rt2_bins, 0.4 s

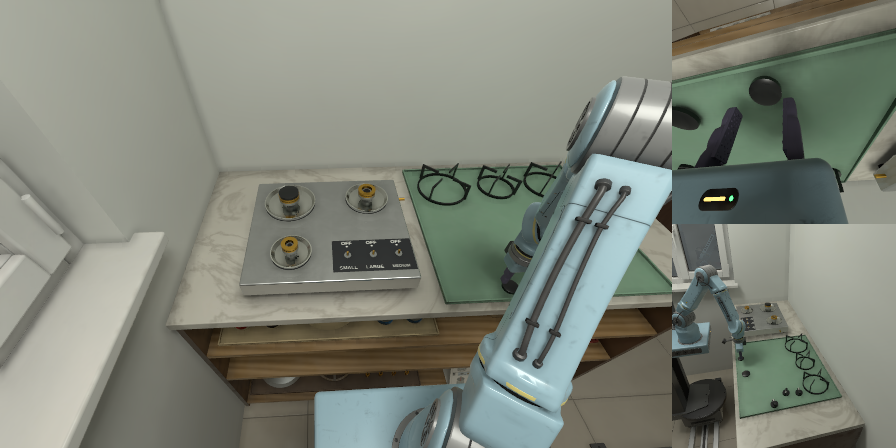R 402 -263 913, -1 0 -100, 0 100 0, 50. Base. Camera 20 180 1541, 68 -4 -73, -5 -100 0

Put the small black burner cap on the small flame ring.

0 128 128 109 128 128 128 78 128 128 128
